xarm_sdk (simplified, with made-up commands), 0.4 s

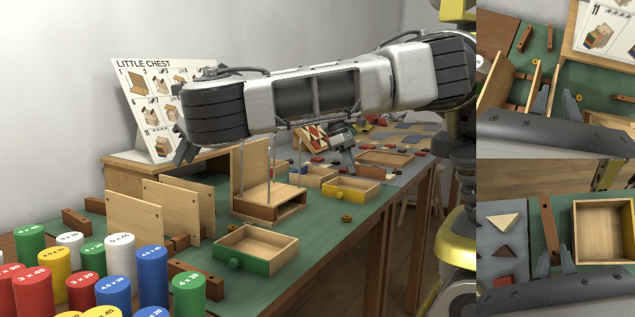R 375 -373 52, -42 -1 -91, -15 99 6, 17. L 541 215 175, 57 1 -82, 1 -100 0, 26. Base. Camera -81 825 383, 59 -77 -23, -79 -61 0
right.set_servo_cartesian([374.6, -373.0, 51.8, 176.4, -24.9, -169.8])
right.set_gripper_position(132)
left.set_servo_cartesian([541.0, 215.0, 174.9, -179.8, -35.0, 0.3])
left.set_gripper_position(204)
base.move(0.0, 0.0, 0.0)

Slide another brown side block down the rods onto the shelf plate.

right.set_servo_cartesian([382.6, -314.0, 95.9, 170.3, -10.5, -134.1])
right.set_gripper_position(1)
left.set_servo_cartesian([541.1, 215.0, 174.8, -179.8, -34.9, 0.2])
base.move(-0.1, 0.0, 0.0)
